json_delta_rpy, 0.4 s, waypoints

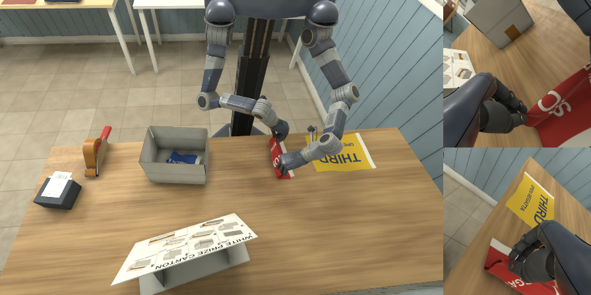R 368 69 895, 0 1 -100, -1 100 1, 0, tips 14 40 125, 21 55 125, 4 53 126, -12 48 122, -28 49 109. L 547 70 894, 0 0 -100, 0 100 0, 0, tips 15 -39 126, 22 -52 126, 5 -50 125, -12 -47 122, -28 -49 109. Base. Camera 979 -261 1745, -54 5 -84, 5 100 3

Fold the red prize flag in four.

{"right": {"position": {"x": -0.5, "y": -33.9, "z": -35.9}, "rotation": {"roll": -0.2, "pitch": 0.1, "yaw": -0.4}, "thumb": {"thumb_x": 2.1, "thumb_y": 16.0, "thumb_z": -5.8}, "index": {"index_x": -0.6, "index_y": -7.4, "index_z": -2.8}, "middle": {"middle_x": -0.1, "middle_y": -5.0, "middle_z": -2.2}, "ring": {"ring_x": -0.8, "ring_y": -0.9, "ring_z": -0.2}, "little": {"little_x": -0.4, "little_y": 0.5, "little_z": 0.0}}, "left": {"position": {"x": 0.5, "y": -34.8, "z": -35.8}, "rotation": {"roll": 0.1, "pitch": -0.2, "yaw": -0.4}, "thumb": {"thumb_x": 0.8, "thumb_y": -20.1, "thumb_z": -6.9}, "index": {"index_x": -2.0, "index_y": 11.1, "index_z": -4.1}, "middle": {"middle_x": 0.2, "middle_y": 3.8, "middle_z": -1.9}, "ring": {"ring_x": 0.0, "ring_y": 0.1, "ring_z": 0.0}, "little": {"little_x": 0.2, "little_y": -0.6, "little_z": 0.0}}, "base": {"forward": 0.1, "left": 0.5, "turn_left": 0.0}}
